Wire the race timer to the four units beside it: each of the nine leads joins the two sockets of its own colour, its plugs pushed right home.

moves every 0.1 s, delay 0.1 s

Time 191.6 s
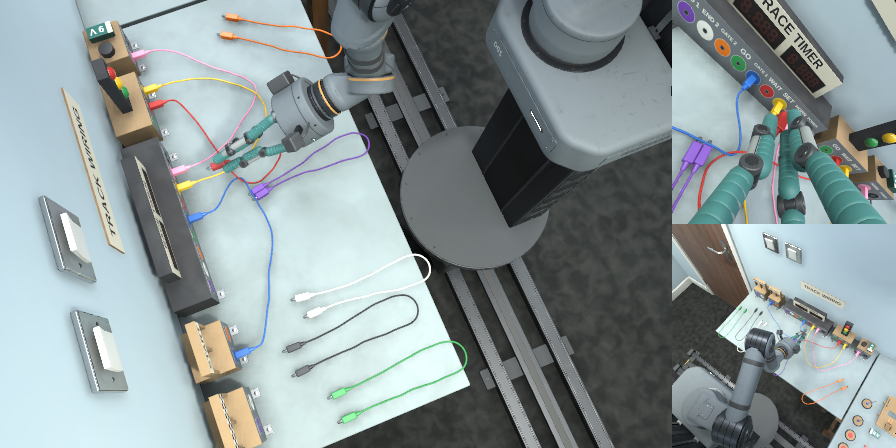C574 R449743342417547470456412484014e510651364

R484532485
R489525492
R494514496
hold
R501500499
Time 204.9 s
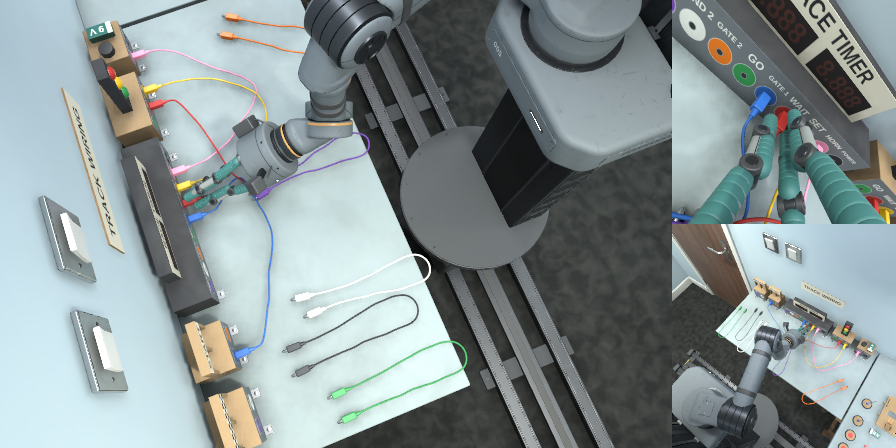C574 R435756333417547470456412483014e503662361

hold
hold
hold
R506495502
R515486505500500500505
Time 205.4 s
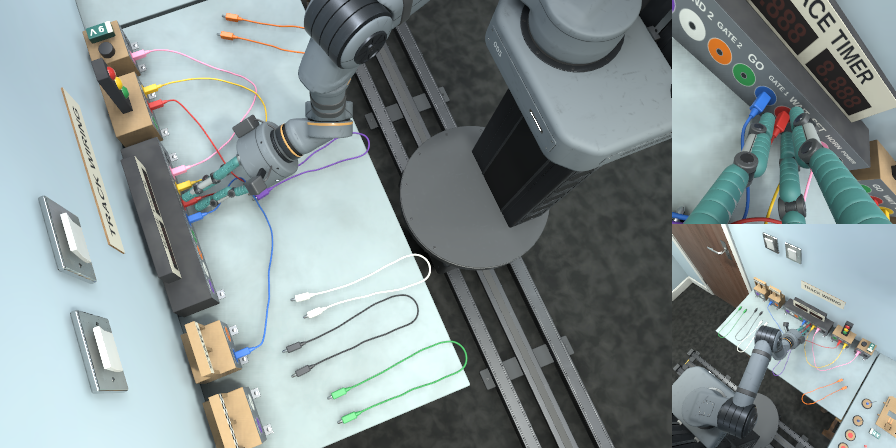C574 R436756334417548470455412483021e504662361

R522473505
R525463500
R527466487
R531478473500499501500
R534490463
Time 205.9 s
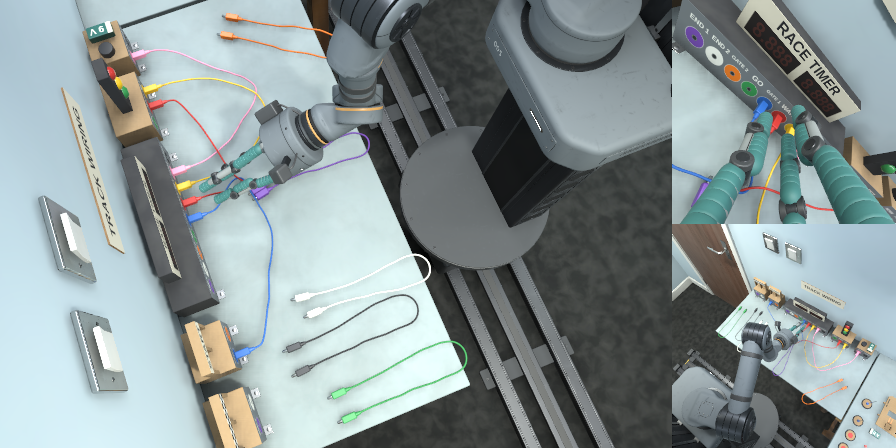C574 R450741330418547469456412483026e515647356

R536496459
R536499459500500500500
R536500460
R536501461
R536501461500499500500
